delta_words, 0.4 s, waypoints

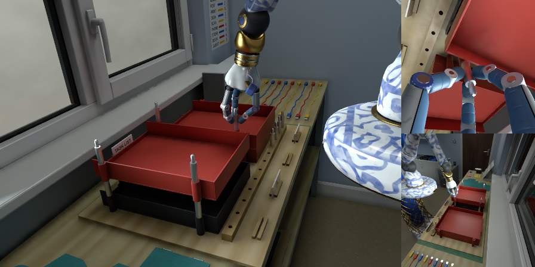R 69 333 796, -19 98 7, -89 -20 41, 13, tips 0 -14 146, 14 7 147, -12 7 146. Base. Camera 519, -4 42 90, 100 8 0

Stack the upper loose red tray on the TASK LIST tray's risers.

R up 5 open 5t500496500i502502500m496502500 B500500500
